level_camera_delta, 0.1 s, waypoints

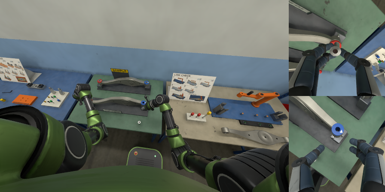R 20 764 402, -20 87 46, 83 -10 55, 64, tips 0 -41 145, 12 40 147, -12 40 146. L -544 767 455, -14 97 20, -96 -9 -27, 6, tips 0 12 144, 12 -16 147, -12 -6 143. Base. Camera 956, 0 84 55, 100 0 0

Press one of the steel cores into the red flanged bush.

R499501501499500500501t500500500i500500500m500500500 L483504541485510486494t500488495i500516493m500503499 B500500500
